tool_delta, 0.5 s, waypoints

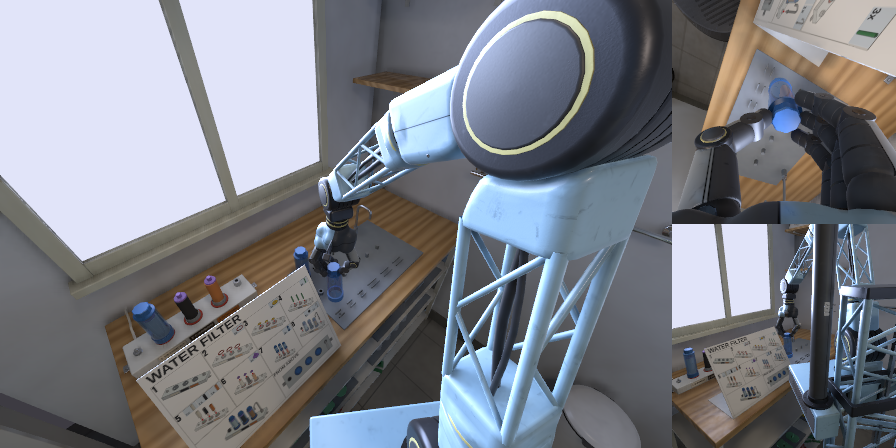R -5 611 524, -4 100 1, -95 -5 32, 35, tips 0 -27 175, 30 22 177, 0 31 179, -30 22 177. Base. Camera 1636, 0 64 77, 100 0 0

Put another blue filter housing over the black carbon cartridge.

R500525447500501487485t500508497i500501500m500487497r500500500 B500500500
